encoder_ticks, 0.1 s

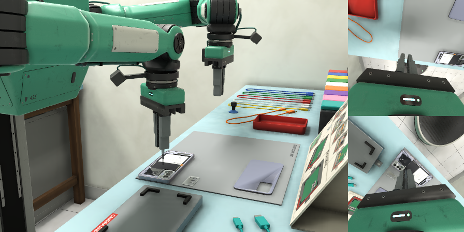R joints 94 33 -97 116 -89 84 31, 483 -86 70, 0 0 -100, -79 61 0, 8. L joints 100 47 -95 114 97 -90 66, 521 198 131, -1 0 -100, -1 -100 0, 8. Torso joints 538. Base. Camera 807 -786 337, -38 89 -26, 92 39 0
3119,2420,945,3371,1033,3006,2398,8,3182,2584,973,3347,3153,1025,2800,8,538,0,0,2048

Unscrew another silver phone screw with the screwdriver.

3115,2421,943,3371,1029,3004,2396,0,3182,2584,973,3346,3153,1025,2800,9,538,0,0,2048
